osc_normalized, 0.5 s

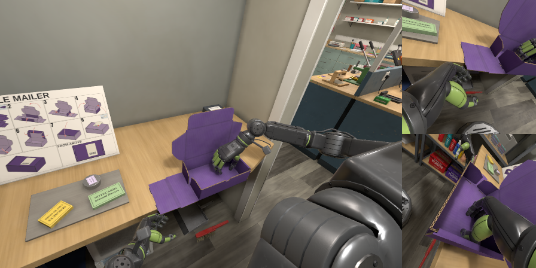R 466 33 877, 6 1 -100, -3 100 1, 38, tips 16 19 124, 20 70 125, 4 74 125, -12 75 121, -28 77 109. L 328 320 832, 9 -83 -56, -98 -18 11, 49, tips 15 -15 124, 21 -79 126, 4 -79 125, -12 -80 122, -28 -82 109. Base. Camera 8 404 1454, 73 -37 -58, -39 -91 10

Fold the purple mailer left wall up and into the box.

[0.000, 0.000, 0.000, 0.000, 0.000, 0.000, 0.21, 0.000, 0.000, 0.000, 0.000, 0.000, 0.000, 0.000, 0.000, 0.000, 0.000, 0.000, 0.000, 0.000, 0.000, 0.000, 0.005, -0.010, 0.209, 0.062, -0.010, -0.014, -0.03, 0.000, 0.000, 0.000, 0.000, 0.000, 0.000, 0.000, 0.000, 0.000, 0.000, 0.000, 0.000, 0.000, 0.000, 0.000, 0.000, 0.000, 0.000]
